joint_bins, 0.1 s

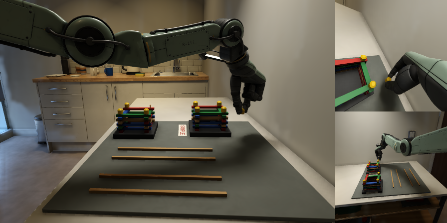R joints -17 66 35 10 -65 -16, 869 297 108, 0 0 -100, 85 53 0, 3, tips 20 41 149, 22 72 151, 8 54 76, -14 52 67. Torso joints 576. Base. Camera 605 -366 284, 2 96 -26, 100 -3 -2

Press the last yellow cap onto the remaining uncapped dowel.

128 128 127 128 128 128 0 128 128 128 128 128 128 128 128 128 128 128 128 128 128 128 128
